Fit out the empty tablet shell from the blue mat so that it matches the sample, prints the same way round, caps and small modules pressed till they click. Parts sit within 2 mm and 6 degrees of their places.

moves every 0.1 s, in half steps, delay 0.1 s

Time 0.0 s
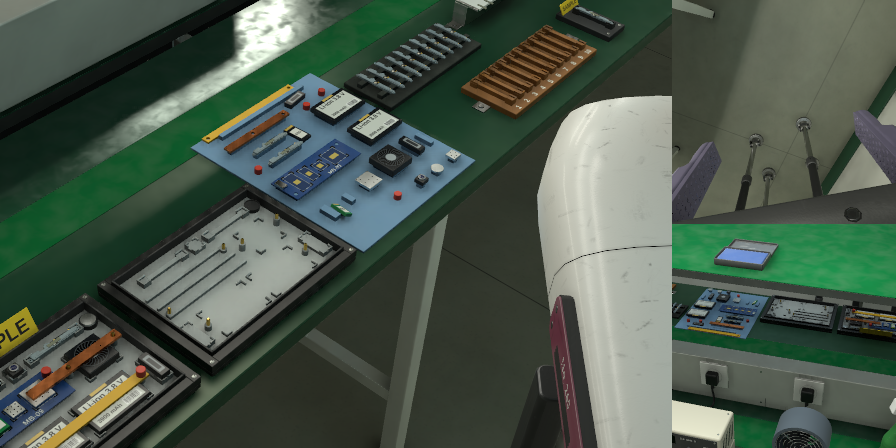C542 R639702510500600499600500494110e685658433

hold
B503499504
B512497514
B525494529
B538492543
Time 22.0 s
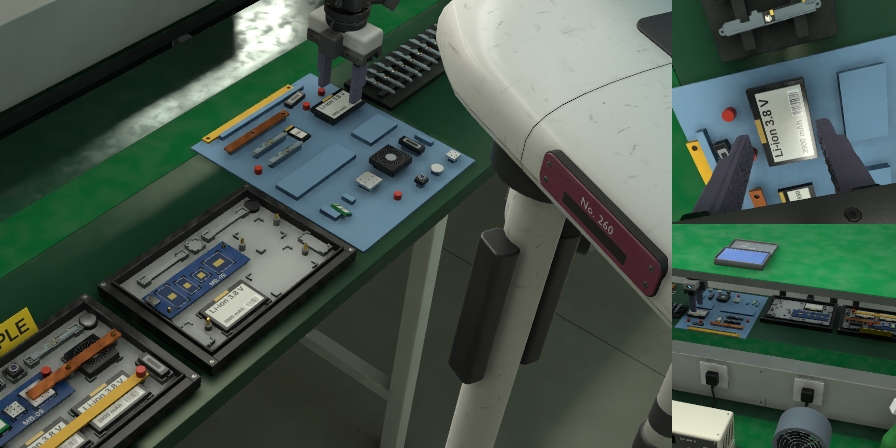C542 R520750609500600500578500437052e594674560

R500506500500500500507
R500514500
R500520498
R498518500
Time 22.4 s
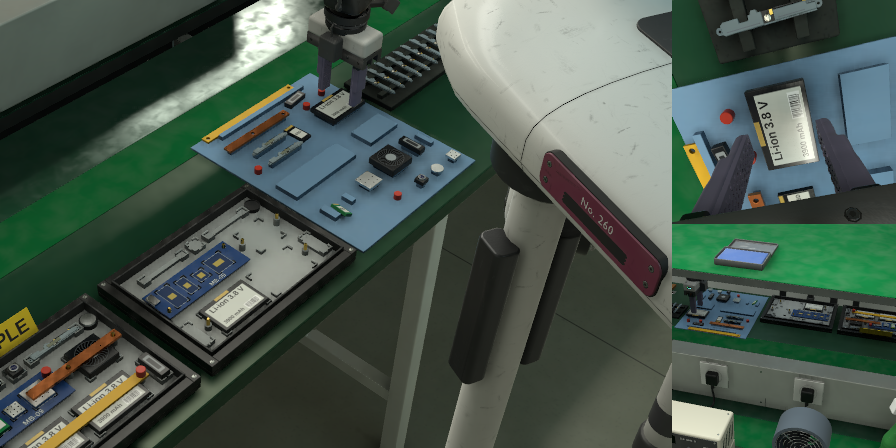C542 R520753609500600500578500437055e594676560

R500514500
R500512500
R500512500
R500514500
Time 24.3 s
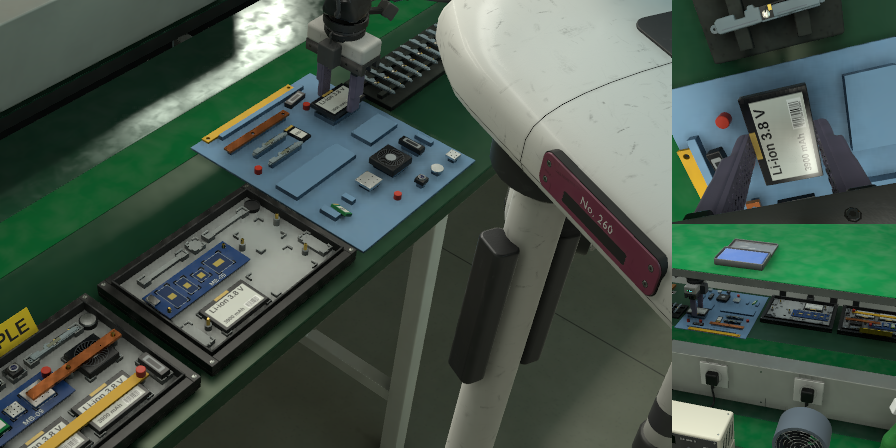C542 R520752608500600500577500437049e595674559

R482470417
R480482398
R478492389
R478494389
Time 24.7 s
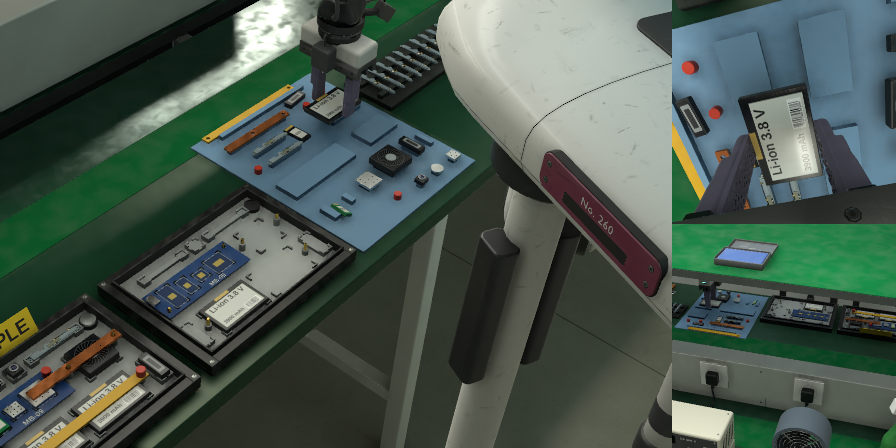C542 R516747590500600501578500437049e600669558

R476498389
R476500389
R476504387
R476506387e480502506
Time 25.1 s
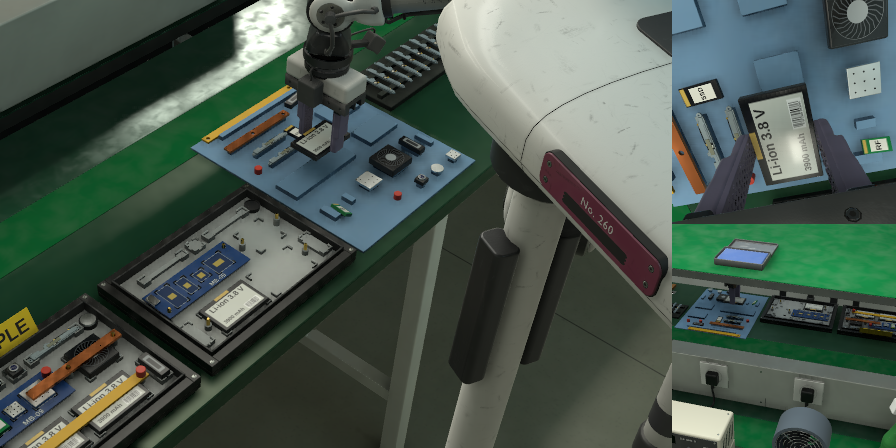C542 R511746566500600501577500437049e599666557

R478506389
R477506391
R476508389
R476508389
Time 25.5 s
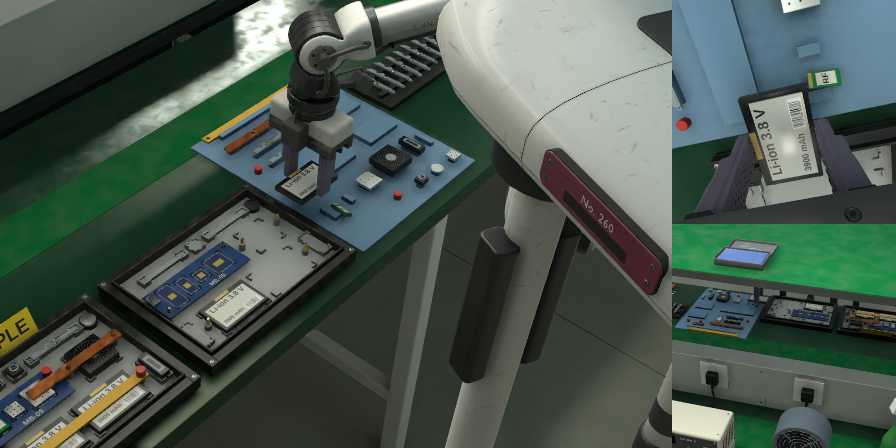C542 R506747543500600501577500437049e592666559

R479508394
R480510400
R483510415
R487508434
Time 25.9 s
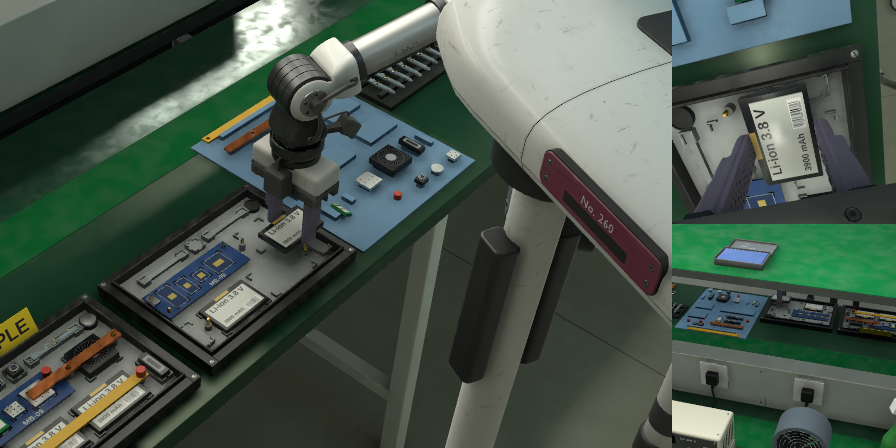C542 R502749521500600501577500437049e578667561

R493504464
hold
hold
R500498502
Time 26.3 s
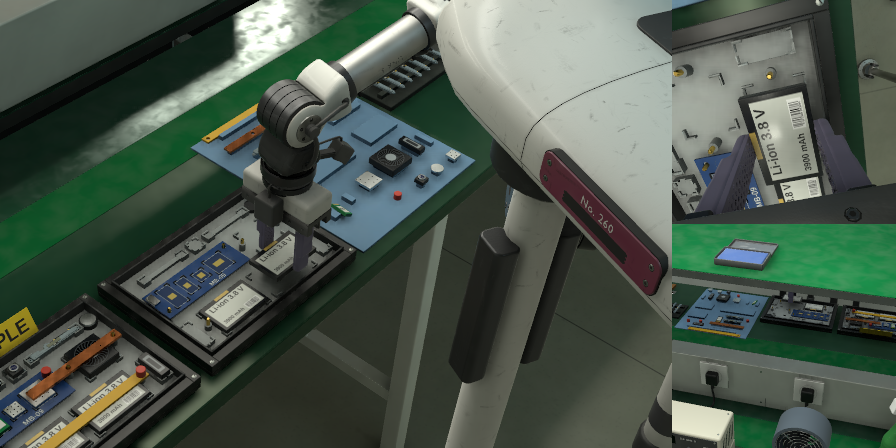C542 R501750514500600500577500437049e574667561

R500500500
R500510500
R500522500
R500524502
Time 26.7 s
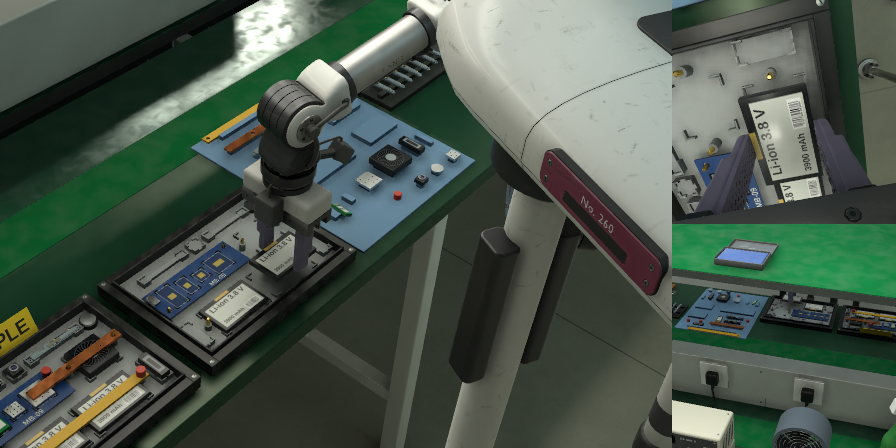C542 R501751514500600500577500437049e574668562

R500522502
R500518500
R498514500
R500508500
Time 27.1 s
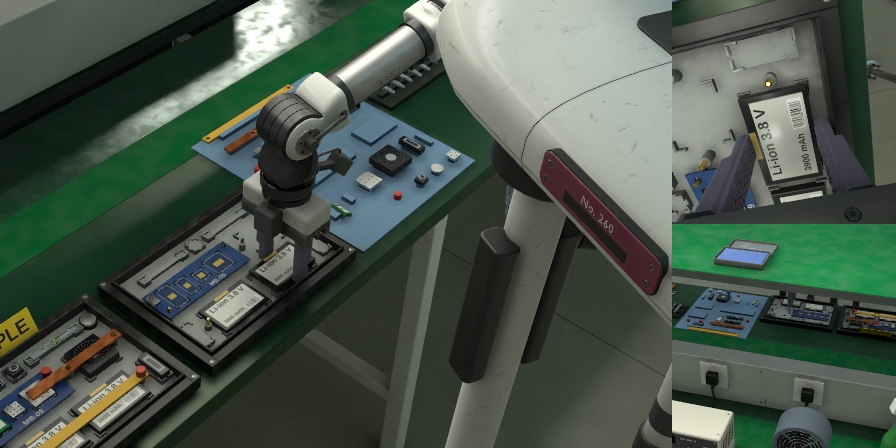C542 R501756514500600500578500437049e573671562

hold
hold
R500502500500500500510
R500502500500500500503
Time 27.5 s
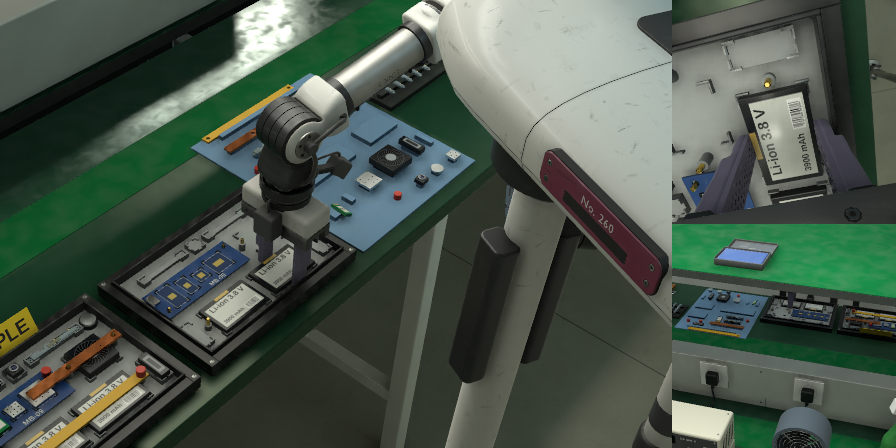C542 R501756514500600500578500437049e573671562

R500490500
R500470498
R510454510
R524454533
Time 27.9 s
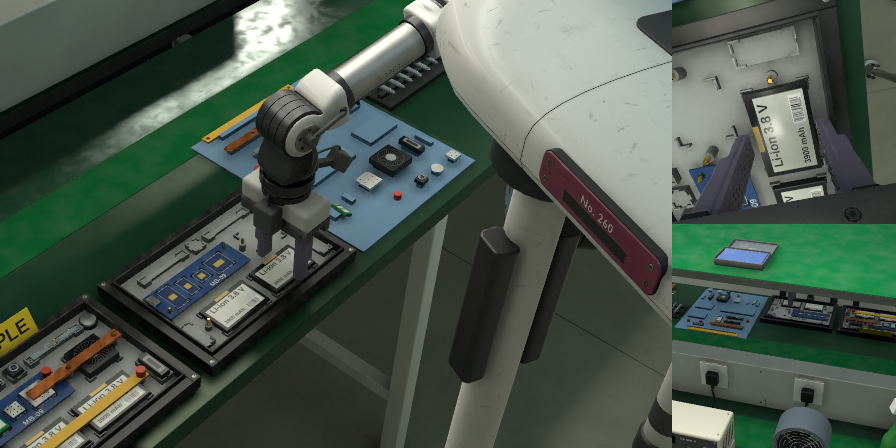C542 R501751515500600500577500437052e575668561

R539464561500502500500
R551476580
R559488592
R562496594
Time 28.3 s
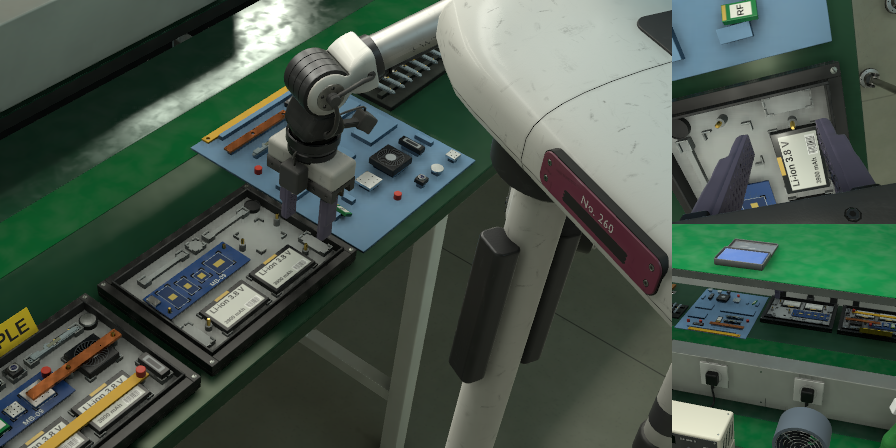C542 R511746530500600500577500436052e595663558

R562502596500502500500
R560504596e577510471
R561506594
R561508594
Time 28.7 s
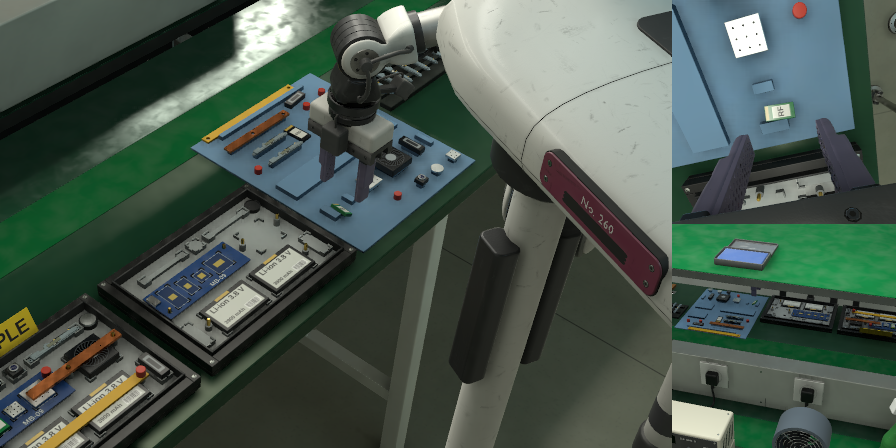C542 R524746551499600500576500435052e612665552

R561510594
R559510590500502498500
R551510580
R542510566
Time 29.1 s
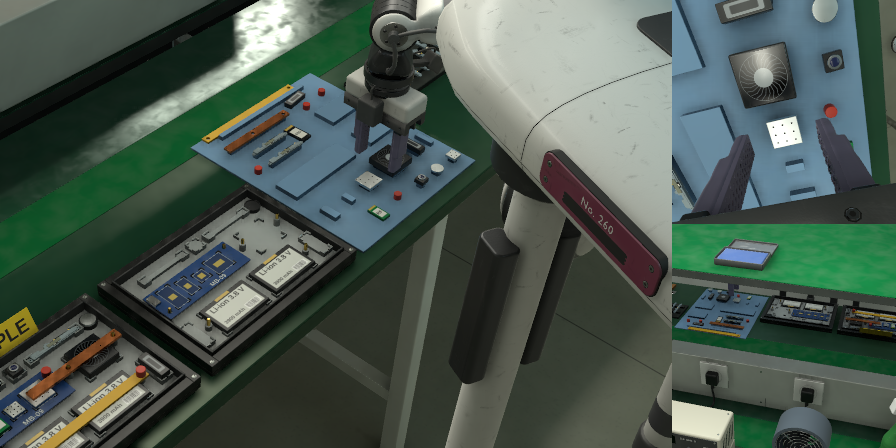C542 R536748569500600499576500435052e621666547

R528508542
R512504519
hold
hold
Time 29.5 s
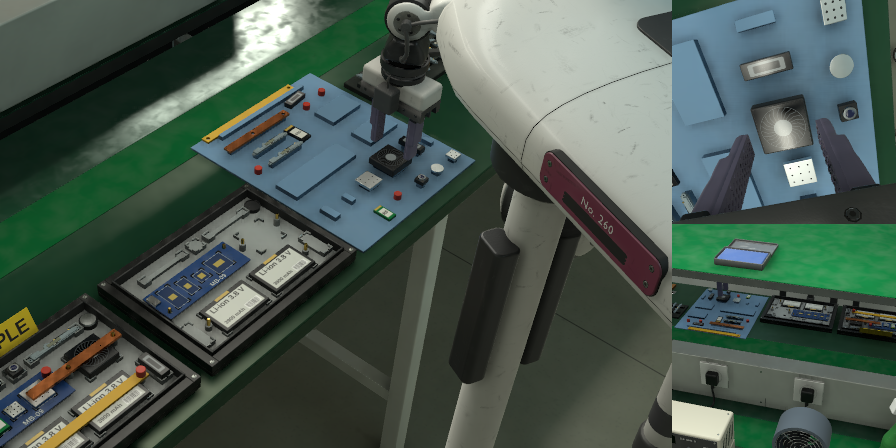C542 R540750575500600500576500435052e623667546

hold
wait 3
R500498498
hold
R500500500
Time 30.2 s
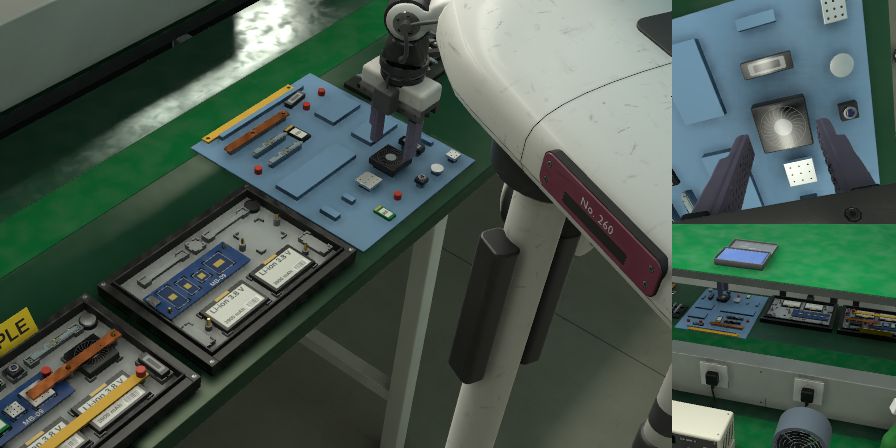C542 R539749575500600500576500435052e623667546

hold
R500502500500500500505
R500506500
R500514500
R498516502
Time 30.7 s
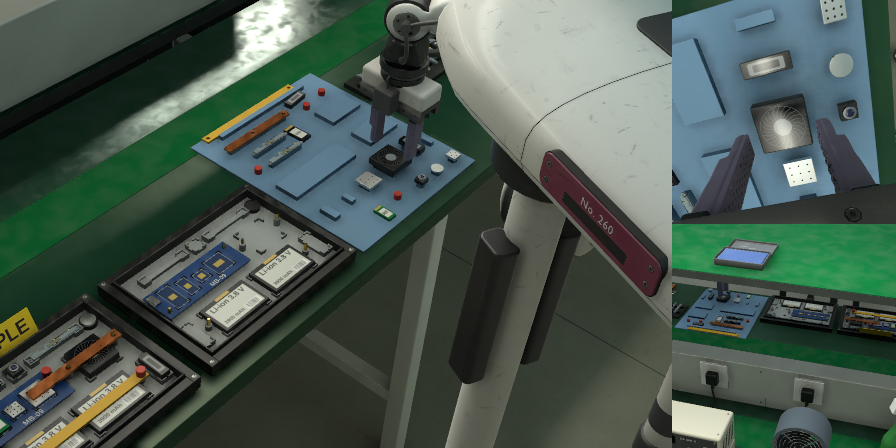C542 R539750575500600500576500435052e622668547

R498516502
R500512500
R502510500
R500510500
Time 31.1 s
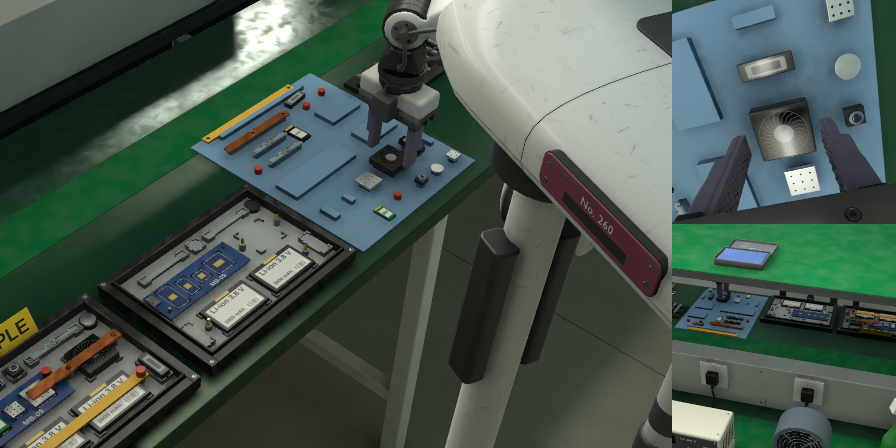C542 R539753575500600500576500435057e622669547

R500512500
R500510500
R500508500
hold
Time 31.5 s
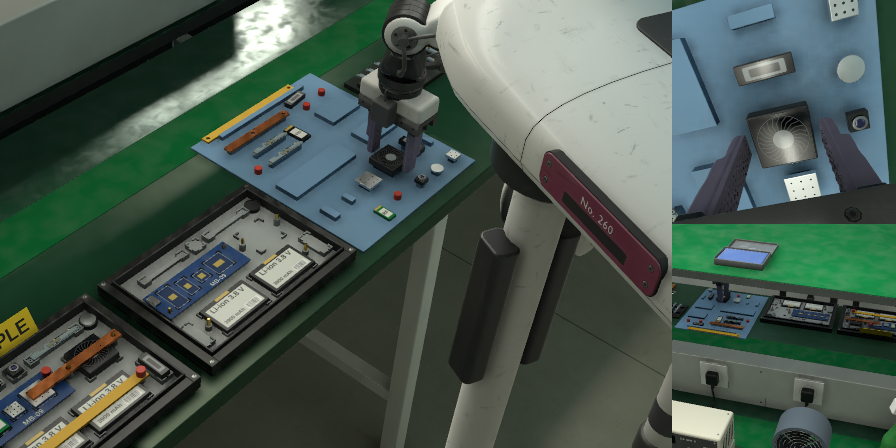C542 R539755575500600500576500435057e622670547

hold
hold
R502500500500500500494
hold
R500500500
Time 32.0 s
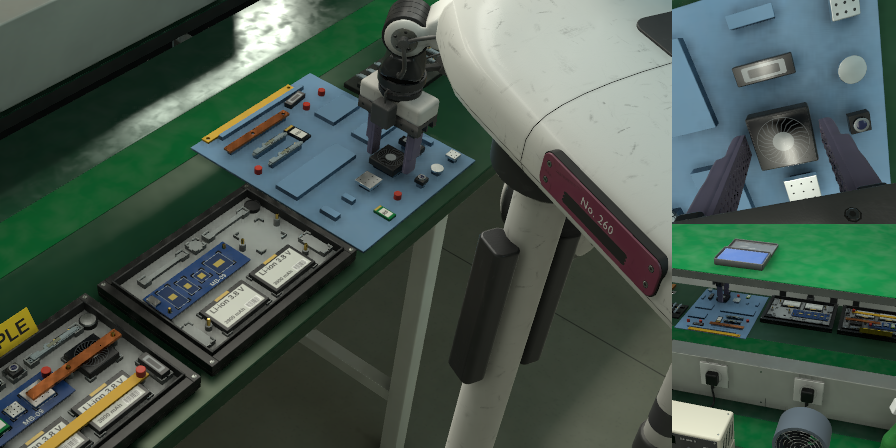C542 R539756575500600500576500435057e622670547

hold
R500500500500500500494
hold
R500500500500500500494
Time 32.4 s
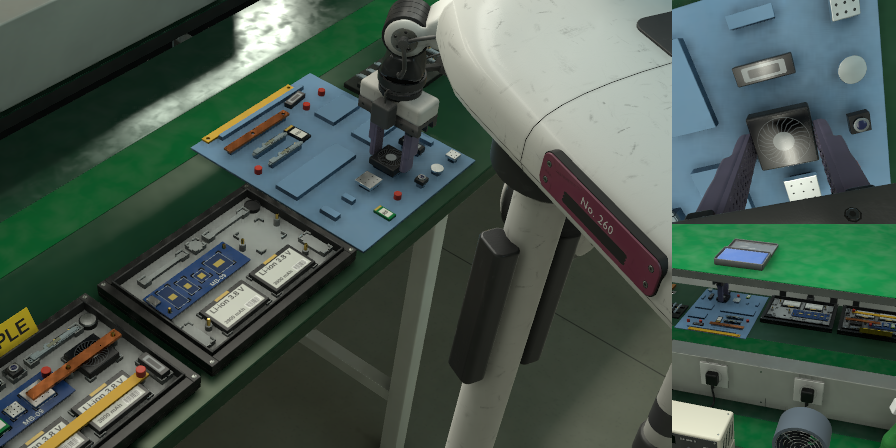C542 R539756575500600500576500435048e622670547

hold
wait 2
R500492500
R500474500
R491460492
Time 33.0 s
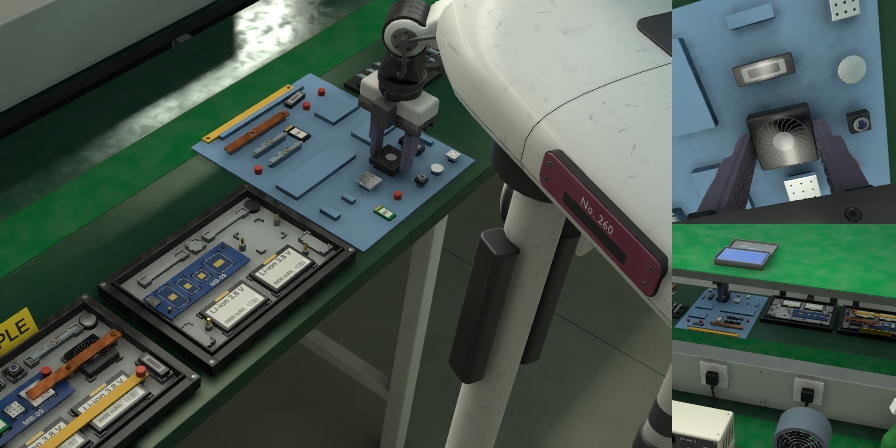C542 R539755575500600500576500435047e622669547

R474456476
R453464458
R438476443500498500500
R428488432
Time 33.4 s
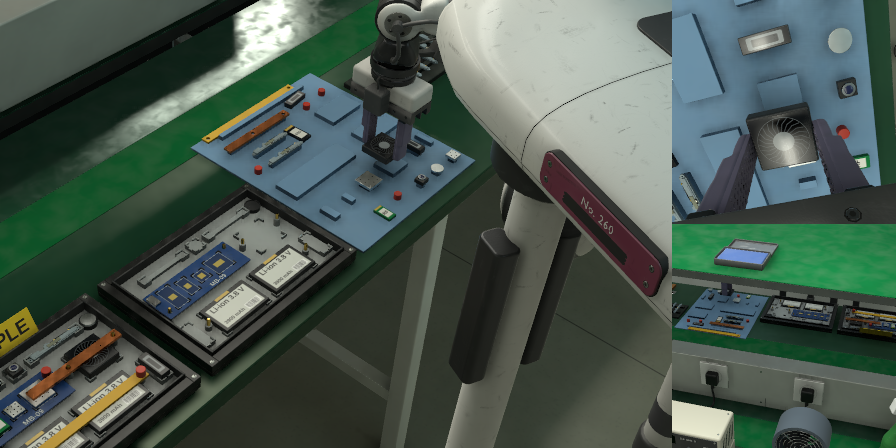C542 R533747569500600500576500435047e617665549

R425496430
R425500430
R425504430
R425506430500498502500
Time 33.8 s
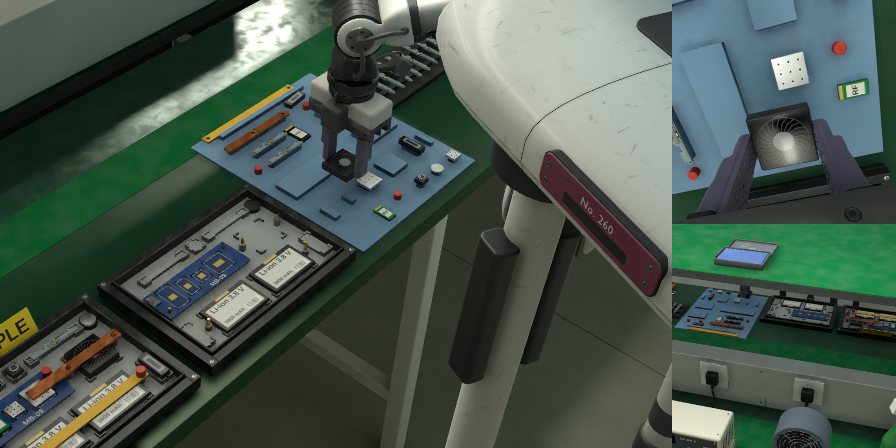C542 R517746554501600500576500435047e603664556

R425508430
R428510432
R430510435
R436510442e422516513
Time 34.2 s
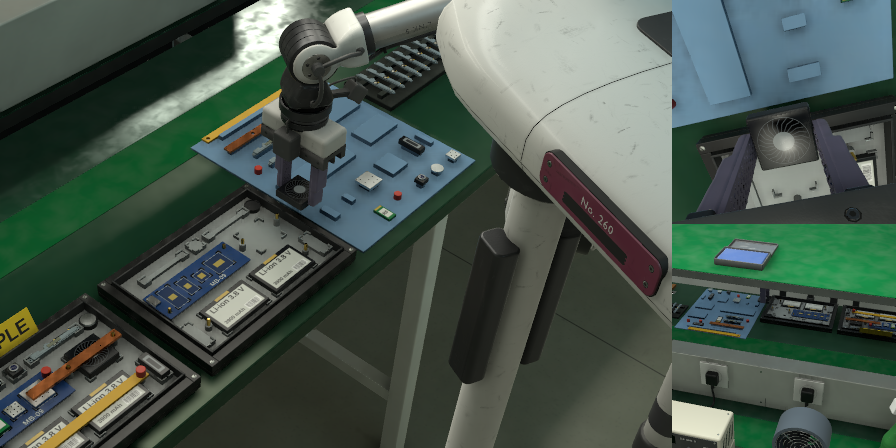C542 R502747539500600500577500436047e585666560

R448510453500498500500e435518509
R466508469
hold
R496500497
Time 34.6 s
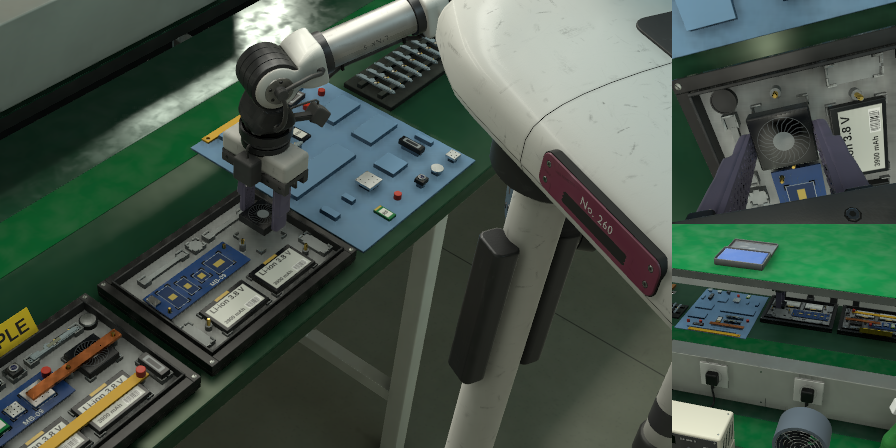C542 R492749530500600500577500437047e574668562

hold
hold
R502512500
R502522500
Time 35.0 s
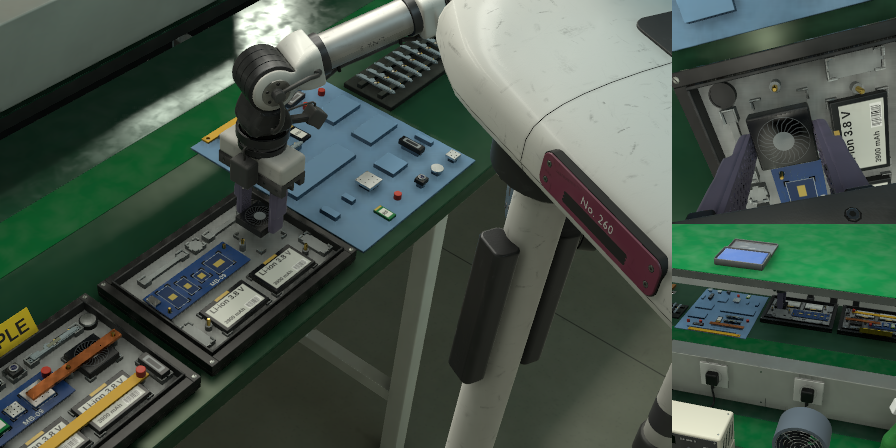C542 R492750530500600500577500437047e574669562

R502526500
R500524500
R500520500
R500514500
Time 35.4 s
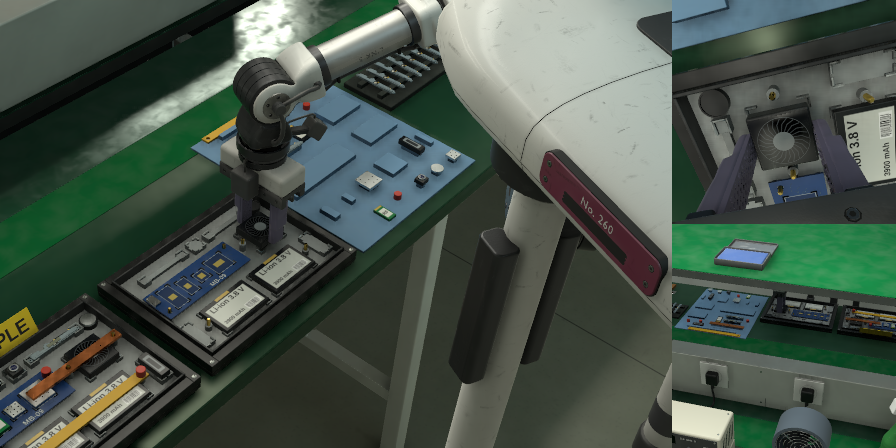C542 R492755530500600500577500437047e574671562

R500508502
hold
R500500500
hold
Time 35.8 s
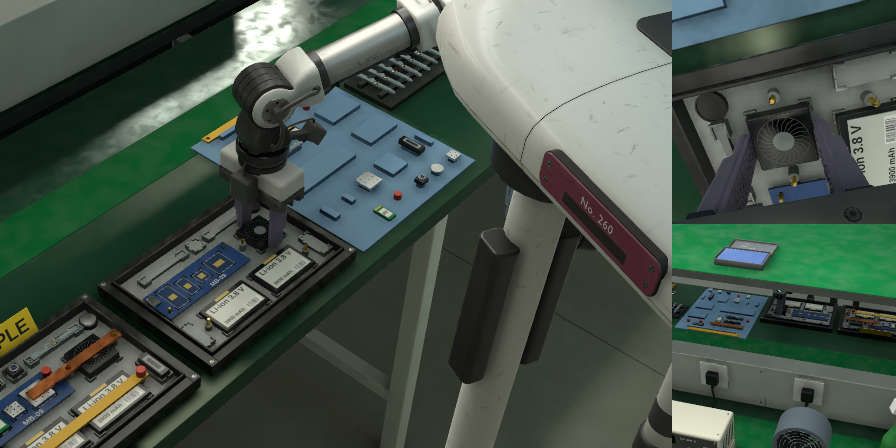C542 R492756530500600500577500437047e574672562

R500500500500500502510
R500500500500500502509
hold
hold
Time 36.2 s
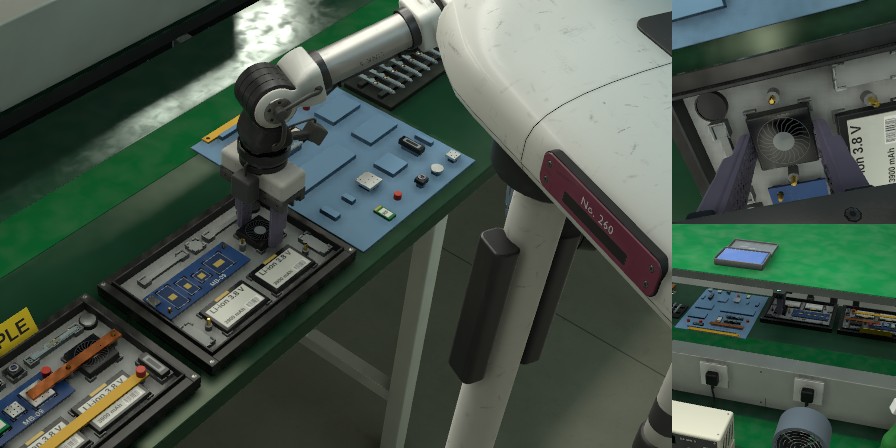C542 R492756530499600500577501437054e574672562

hold
hold
R500498500
R500484500
R500464500498504500500
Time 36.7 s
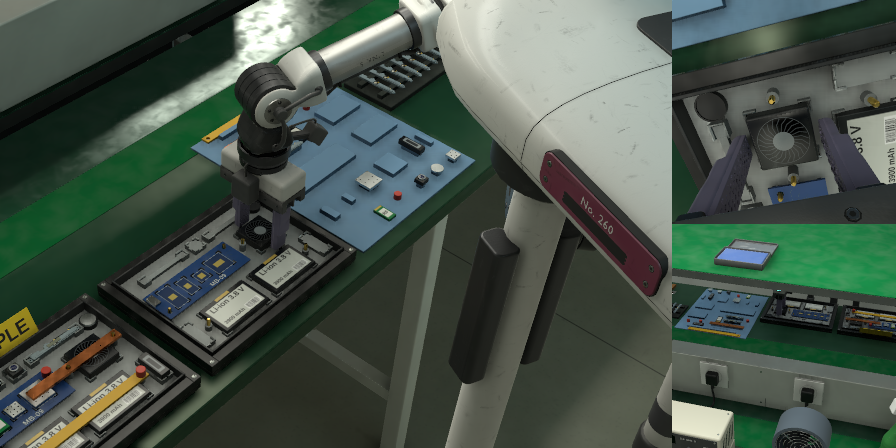C542 R492756530499600500577501437056e574671562

R498444502493526503500
R491430504486552507500
R485418513480572510500
R477410522476582509500
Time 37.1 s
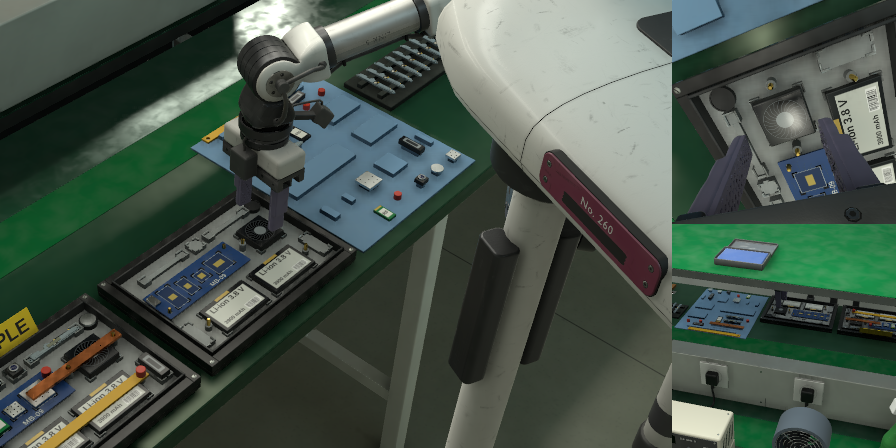C542 R491743531495600494559498419056e580667561

R469410532472584507500
R461414539469584502500
R456422548465584499500
R452428554466582497500
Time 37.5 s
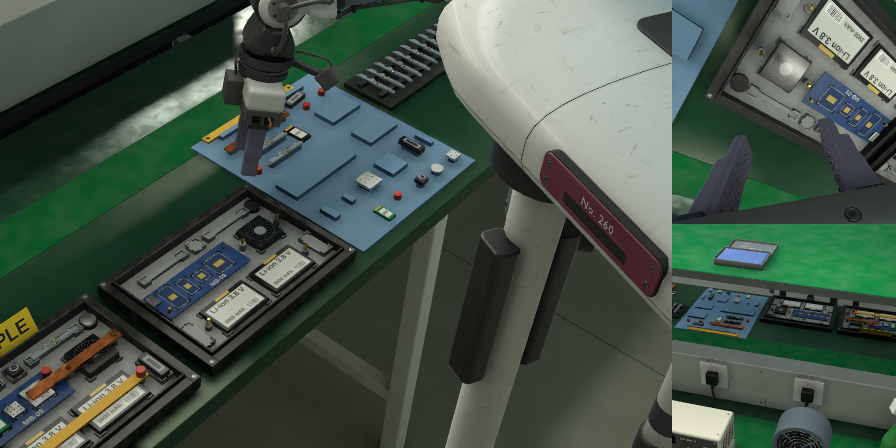C542 R484724538484597480502480402056e584663560

R450440557464578495500
R447452559464572495500
R452472554469560494500
R463486543475546493500
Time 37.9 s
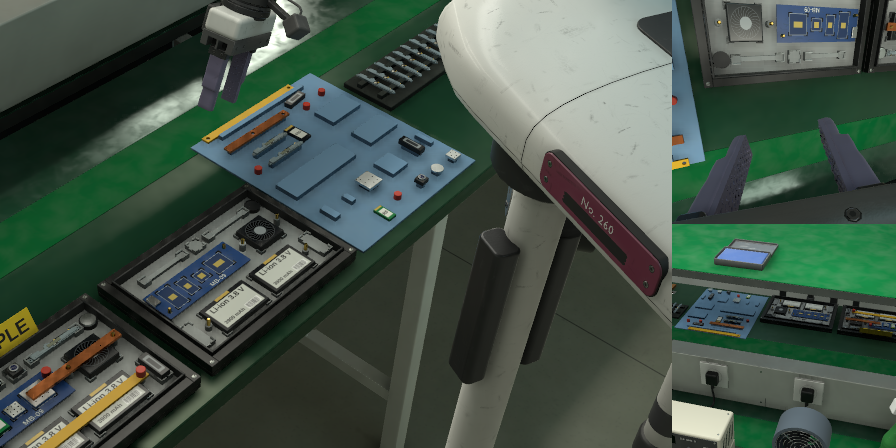C542 R473712551473591467450458424056e579662560

R479496524485526495500
hold
hold
hold
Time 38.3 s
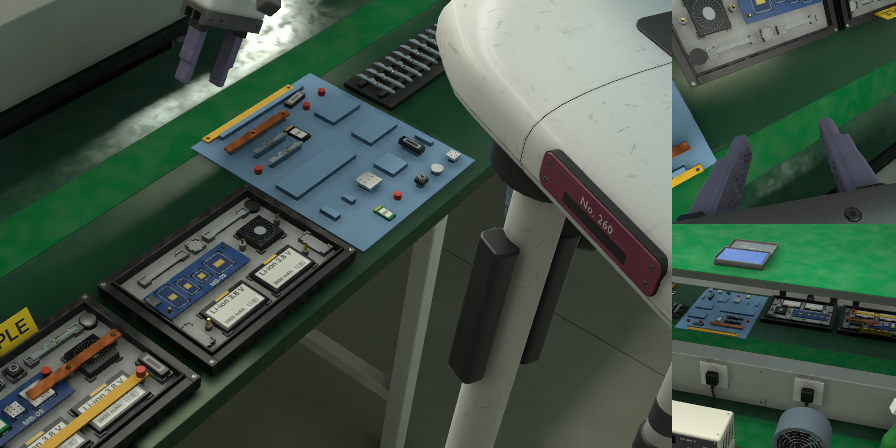C542 R470712555471588463437453438056e576663560

hold
R518516520511480504490
R537534540525458507500
R554554558535438509500
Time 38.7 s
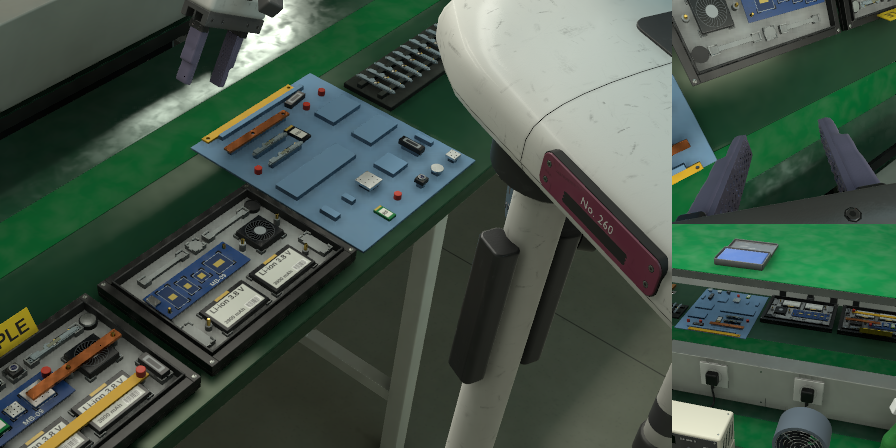C542 R472714558472590465445456429056e578664561

R562566566539424510500
R565574570540416506500
R566576568538412504500
R564576568535410499500
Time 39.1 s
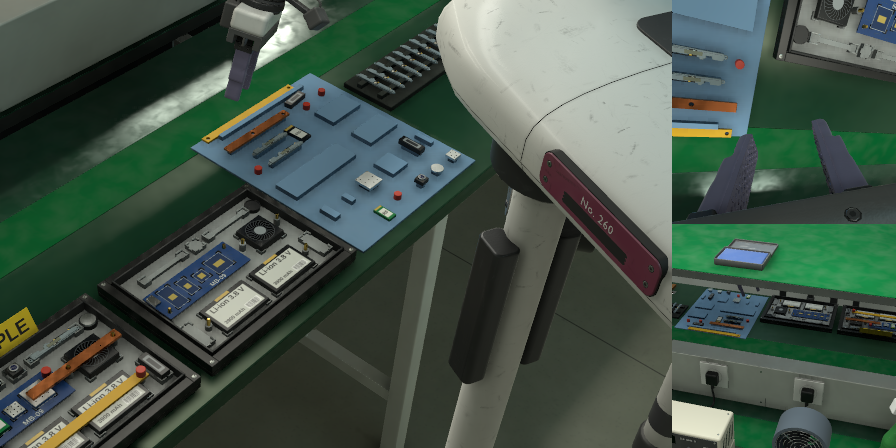C542 R485728571482596478496477403046e584671561

R562578568533412497500
R560576565530414494500
R557572561524416491500
R547560550520428490500
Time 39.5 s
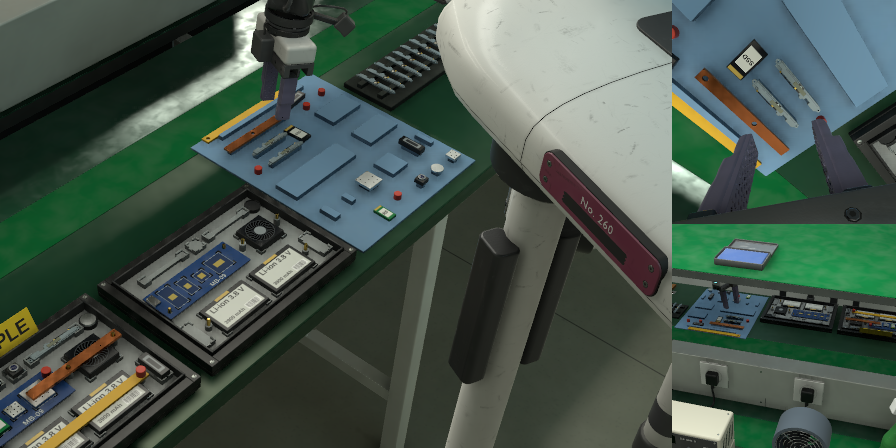C542 R498744585494600492556497417046e587677561

R535546538514446493500
R520526520507470495500
hold
R500500502
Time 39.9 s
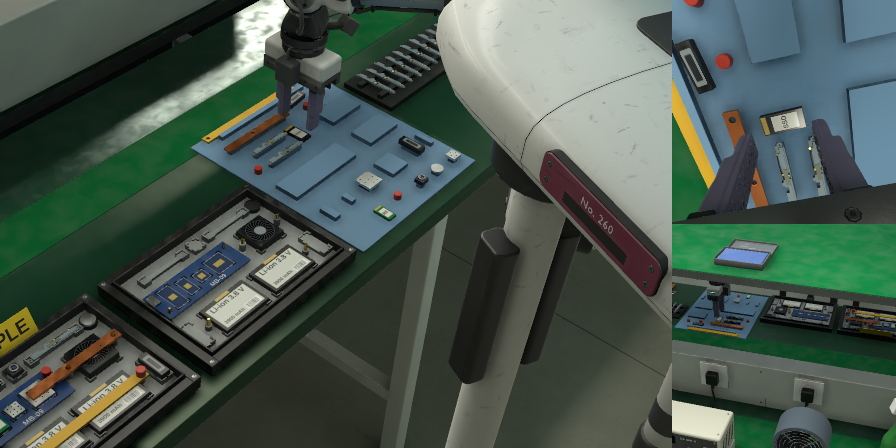C542 R504752592500600500580500440046e589678561

hold
R500502500
R500514500500498500500
R500526500
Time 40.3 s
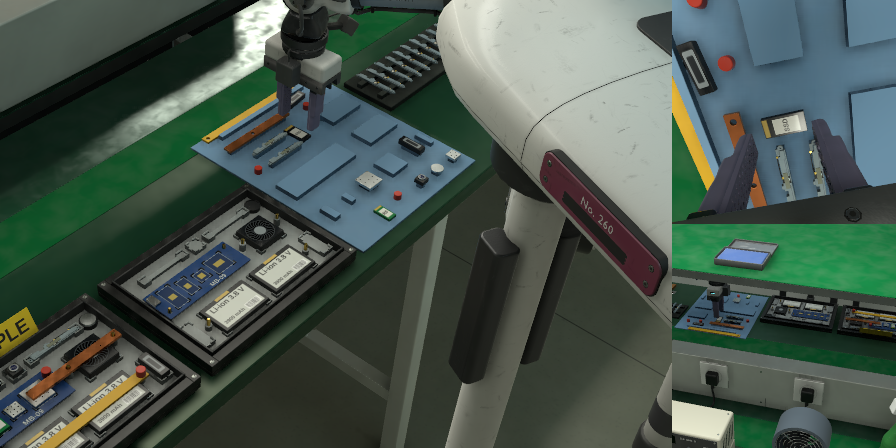C542 R504753592500600500580500440046e588679561

R500528500
R500524500
R500516500
R500510500
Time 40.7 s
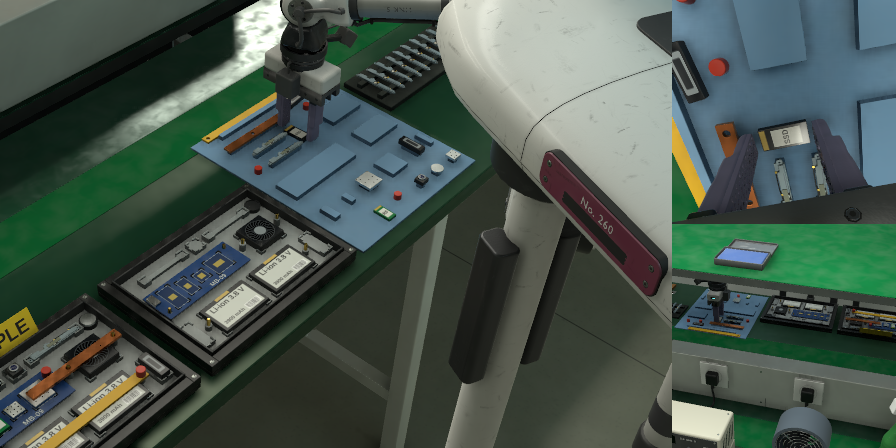C542 R504758592500600500580500440046e588682561

R500504500
hold
hold
R500500500500500500460
R500500500500500500460
R500500500500500500460
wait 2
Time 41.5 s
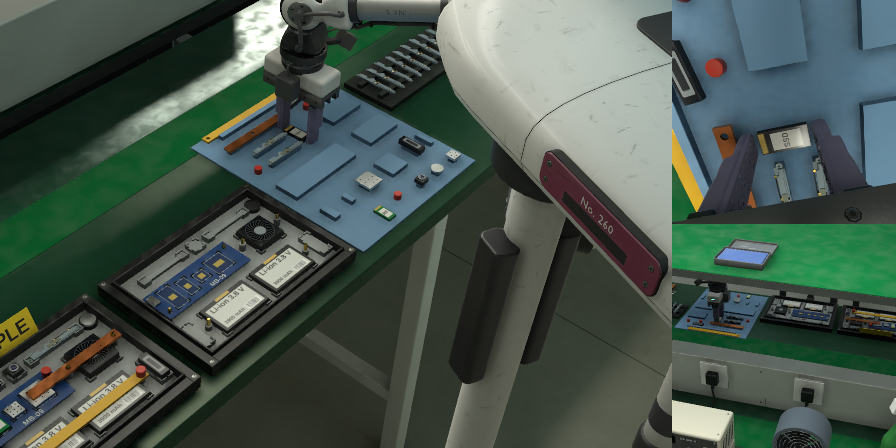C542 R504759592500600500580500440040e588682561

R500500500500500500490
R500488500500500500490
R500466498500500500490
R495452487
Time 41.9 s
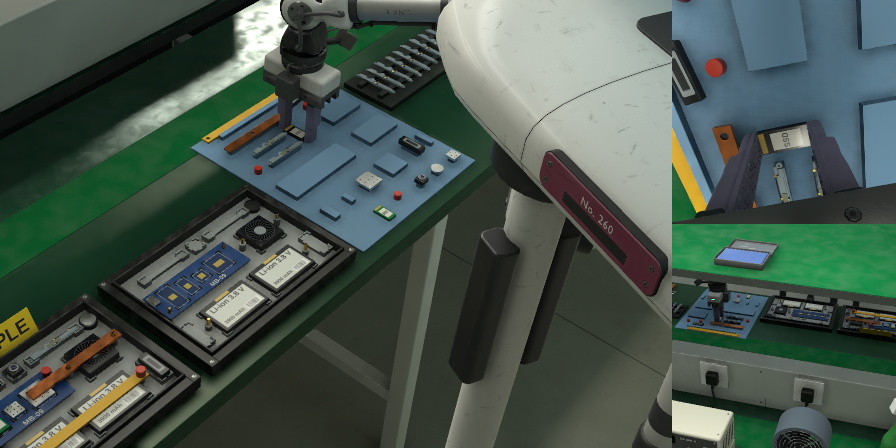C542 R504757592500600500580500440039e588680561

R485452464
R475462440
R466474418500502500500
R460484406
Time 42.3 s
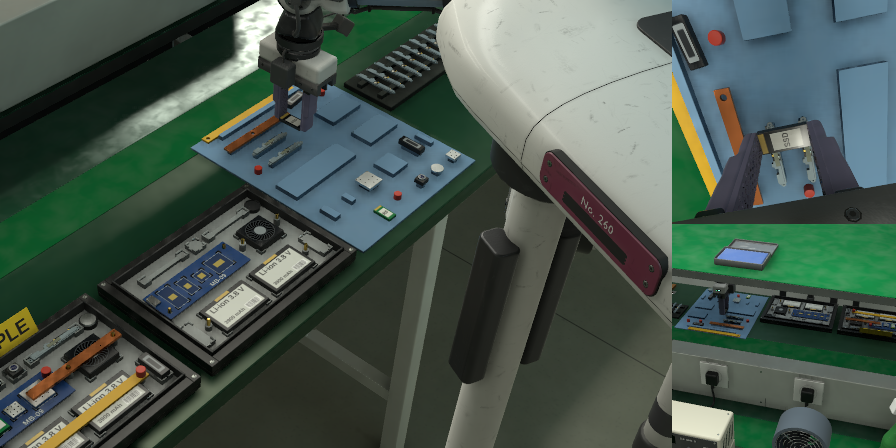C542 R500748583500600500580500440039e587675561

R459492402
R461496402
R461498402498502500500
R459500402
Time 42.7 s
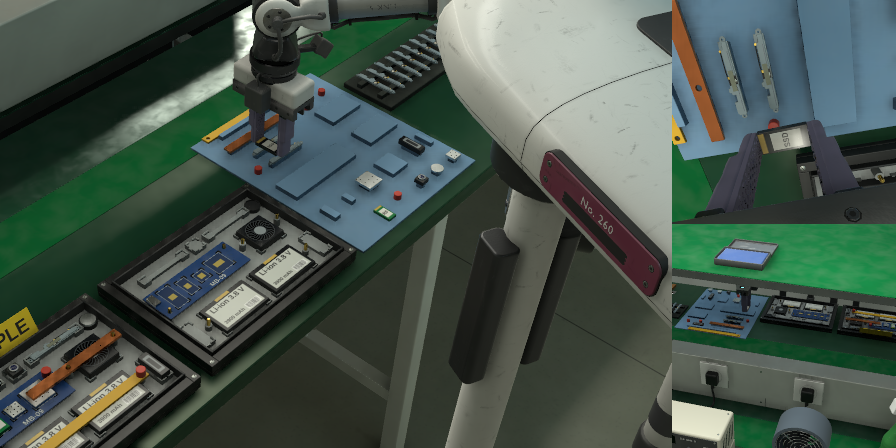C542 R492746562500600500579500439039e581673562

R459502402500502500500
R459504402
R461504402
R459506402
